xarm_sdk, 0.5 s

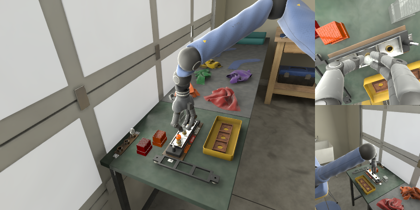R 747 -154 874, 0 -1 -100, -31 -95 1, 13, tips 0 -19 175, 15 16 176, -15 18 177. Base. Camera 373 521 1465, 52 -68 -51, -82 -57 -9
arm.set_servo_cartesian([746.8, -154.3, 874.1, 179.4, -0.2, -18.1])
arm.set_gripper_position(73)
arm.move_thumb(0.0, -18.7, 175.1)
arm.move_index(15.2, 15.8, 176.2)
arm.move_middle(-15.2, 17.8, 176.9)
base.move(0.0, 0.0, 0.0)

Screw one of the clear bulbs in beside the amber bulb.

arm.set_servo_cartesian([746.8, -154.8, 873.5, 179.6, -0.2, -35.1])
arm.set_gripper_position(0)
arm.move_thumb(0.0, -0.3, 167.2)
arm.move_index(15.2, 4.0, 171.8)
arm.move_middle(-15.2, 3.0, 171.5)
